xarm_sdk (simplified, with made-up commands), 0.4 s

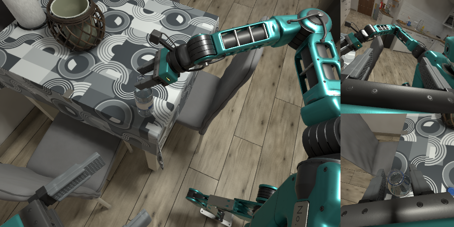R 536 -270 205, 72 27 -64, 36 -93 0, 48. L 386 45 432, -37 -92 -7, -91 35 21, 94. Camera 318 51 716, 15 -43 -89, -91 -41 4
right.set_servo_cartesian([536.2, -269.7, 204.6, 179.9, -50.1, 21.0])
right.set_gripper_position(433)
left.set_servo_cartesian([385.9, 45.3, 432.4, 108.0, -77.0, -39.6])
left.set_gripper_position(850)

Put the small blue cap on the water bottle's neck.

right.set_servo_cartesian([533.8, -271.0, 206.4, 179.9, -50.0, 21.0])
right.set_gripper_position(486)
left.set_servo_cartesian([386.9, 43.5, 430.4, 108.0, -77.0, -39.1])
